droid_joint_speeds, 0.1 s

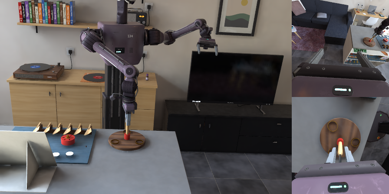R joints 98 9 -127 62 -61 23 63, 592 -104 122, 0 0 -100, -99 12 0, 27. L joints 105 139 -72 109 -76 41 -122, 274 552 420, 79 -30 -53, -32 -95 5, 110. Torso joints 892. Base. Camera 2029 -567 855, -87 34 -36, 34 94 5

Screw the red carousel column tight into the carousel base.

[-0.18, -0.05, 0.15, -0.19, -0.17, -0.14, -2.28, 0.75, 0.04, 0.05, -0.12, 0.02, 0.05, -0.03, -0.05, 0.00, 0.036, 0.000, 0.000, 0.00]
